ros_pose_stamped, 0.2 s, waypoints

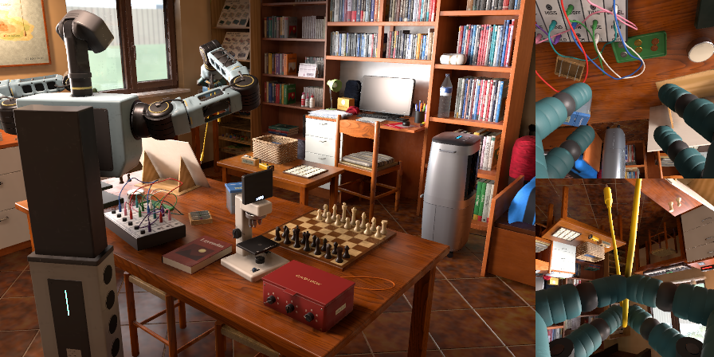R 611 -256 1312, 76 19 -62, -23 97 3, 0, tips 19 -4 110, 19 7 109, -19 7 129, -19 -7 129. L 441 139 1147, 32 -30 -90, 68 73 0, 47, tips 19 32 131, 19 -32 131, -19 -32 131, -19 32 131. Base. Camera -1318 -753 1538, 94 13 -30, 14 -99 0
right_pose: {position: {x: 0.6106, y: -0.2565, z: 1.3121}, orientation: {x: -0.096, y: 0.894, z: 0.062, w: 0.433}}
right_gripper: {position: 0.0000}
right_thumb: {thumb_x: 0.0186, thumb_y: -0.0041, thumb_z: 0.1095}
right_index: {index_x: 0.0186, index_y: 0.0067, index_z: 0.1093}
right_middle: {middle_x: -0.0186, middle_y: 0.0065, middle_z: 0.1291}
right_ring: {ring_x: -0.0186, ring_y: -0.0067, ring_z: 0.1292}
left_pose: {position: {x: 0.4410, y: 0.1387, z: 1.1465}, orientation: {x: 0.357, y: 0.906, z: -0.083, w: 0.210}}
left_gripper: {position: 0.0475}
left_thumb: {thumb_x: 0.0186, thumb_y: 0.0319, thumb_z: 0.1310}
left_index: {index_x: 0.0186, index_y: -0.0318, index_z: 0.1315}
left_middle: {middle_x: -0.0186, middle_y: -0.0318, middle_z: 0.1310}
left_ring: {ring_x: -0.0186, ring_y: 0.0315, ring_z: 0.1313}
base: {forward: 0.0000, left: 0.0000, turn_left: 0.000}

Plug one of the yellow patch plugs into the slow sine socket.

right_pose: {position: {x: 0.5973, y: -0.1922, z: 1.3317}, orientation: {x: -0.156, y: 0.878, z: 0.098, w: 0.442}}
right_gripper: {position: 0.0006}
right_thumb: {thumb_x: 0.0186, thumb_y: 0.0098, thumb_z: 0.0975}
right_index: {index_x: 0.0186, index_y: -0.0143, index_z: 0.0876}
right_middle: {middle_x: -0.0186, middle_y: 0.0031, middle_z: 0.1278}
right_ring: {ring_x: -0.0186, ring_y: -0.0031, ring_z: 0.1277}
left_pose: {position: {x: 0.4412, y: 0.1384, z: 1.1460}, orientation: {x: 0.357, y: 0.906, z: -0.082, w: 0.210}}
left_gripper: {position: 0.0481}
